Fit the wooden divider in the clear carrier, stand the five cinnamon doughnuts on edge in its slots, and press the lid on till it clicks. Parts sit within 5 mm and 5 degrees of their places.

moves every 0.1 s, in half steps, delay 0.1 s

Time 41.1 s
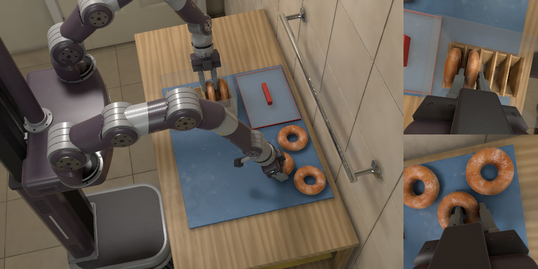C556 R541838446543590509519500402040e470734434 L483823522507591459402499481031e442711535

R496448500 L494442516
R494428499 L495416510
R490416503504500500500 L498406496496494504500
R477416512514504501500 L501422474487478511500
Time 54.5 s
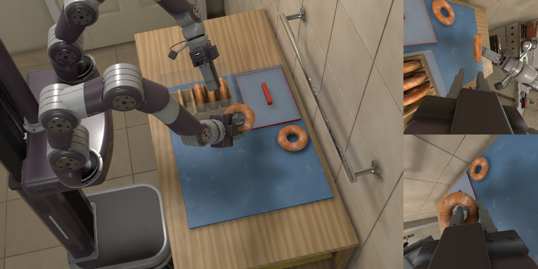C556 R507800466554565553498565424036e440705430 L490785490531567432480435427031e428693524

R463488524514504501500 L512488479489476509500
R477492514508502501500 L505492488493488505500
R489496505504500500500
R498498502
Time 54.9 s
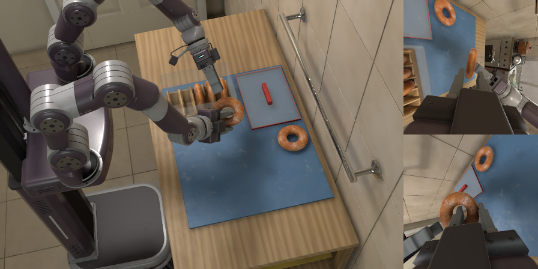C556 R500798470555561557495571430036e434703431 L492783486536565433495429429031e428692521

hold
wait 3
L496498500
hold
hold
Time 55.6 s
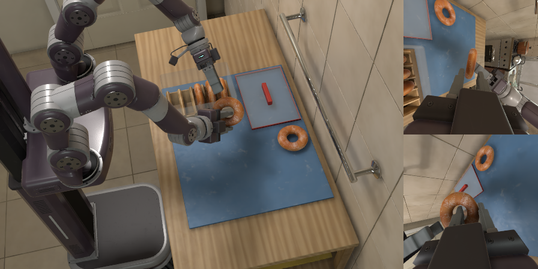C556 R500798471555560558495571430036e435703431 L492783486536565433495429429031e428692521

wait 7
L508514485498500500505
L517528470496500500500
L517530468
L513524475498500498500
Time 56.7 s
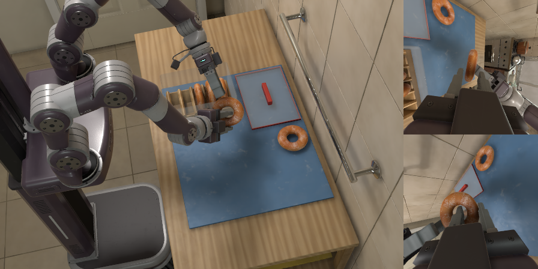C556 R500798471555561557495571430036e435703431 L494786483536564432495428430036e431695520

L506512484
hold
L498498500
hold
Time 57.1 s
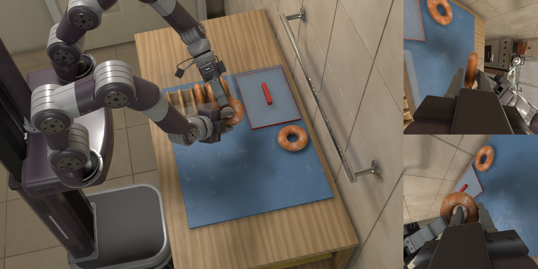C556 R500798470555560558495571430036e435703431 L496790480536563431494428431036e434697518

hold
hold
L498498500500500500497
L498498500500500500496
L498498500500500500497
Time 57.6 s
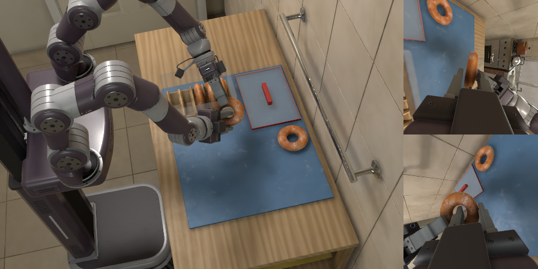C556 R500798470555560558495571430036e435703431 L496790480537563431494428431032e434698518

hold
L498498500500500500497
hold
L496498500500500500497
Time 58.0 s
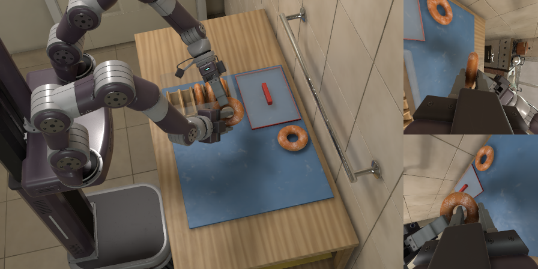C556 R500798470555560558495571430036e435703431 L496790480536563431494428431026e434698518

hold
hold
hold
R500498500500500500523
hold
